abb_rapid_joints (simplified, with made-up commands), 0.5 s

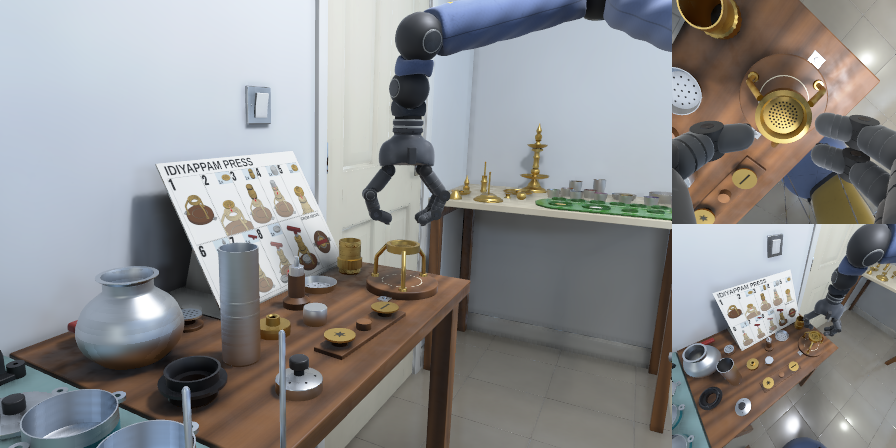R joints 127 51 -129 119 -72 15 -68, 656 -343 142, 0 0 -100, -76 -65 0, 51, tips 0 -37 161, 15 36 162, -15 36 162. Torso joints 625. Base. Camera 183 575 355, 56 -80 -21, -82 -58 1
MoveAbsJ [127.3,51.1,-128.8,119.4,-71.9,15.4,-67.6], v10, fine, tool0;
g_MoveTo 50.8;
Set_thumb [0.0,-37.4,160.8];
Set_index [15.2,35.8,162.4];
Set_middle [-15.2,36.0,162.3];
Set_torso [624.6];
Set_base [0.0,0.0,0.0];

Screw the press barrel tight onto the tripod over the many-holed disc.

g_MoveTo 152.3;
Set_thumb [0.0,-90.4,176.9];
Set_index [15.2,89.0,178.7];
Set_middle [-15.2,88.9,178.7];
